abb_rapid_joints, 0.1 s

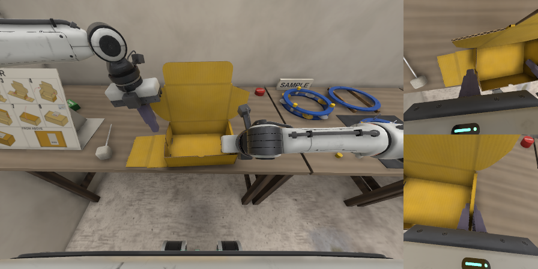R joints 77 40 -92 129 41 -87 89, 463 -117 817, 58 3 -82, 5 -100 0, 9. L joints 113 40 -110 99 109 -77 57, 477 164 900, 3 -11 -99, 4 -99 11, 0. Torso joints 274. Base. Head 0 49. Camera 148 0 1240, 66 0 -75, 0 -100 0
T_ROB_R: MoveAbsJ [77.3,39.7,-92.1,129.3,40.8,-87.0,88.7], vmax, fine, tool0;
T_ROB_R: g_MoveTo 8.8;
T_ROB_L: MoveAbsJ [112.6,40.1,-109.7,99.2,108.5,-76.6,57.3], vmax, fine, tool0;
T_ROB_L: g_MoveTo 0.0;
Set_torso [274.2];
Set_base [0.0,0.0,0.0];
Set_head [0.0,48.9];

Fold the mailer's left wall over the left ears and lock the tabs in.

T_ROB_R: MoveAbsJ [76.9,40.2,-92.1,129.4,40.6,-86.3,88.7], vmax, fine, tool0;
T_ROB_R: g_MoveTo 0.0;
T_ROB_L: MoveAbsJ [111.6,50.6,-109.6,100.5,109.9,-76.1,48.2], vmax, fine, tool0;
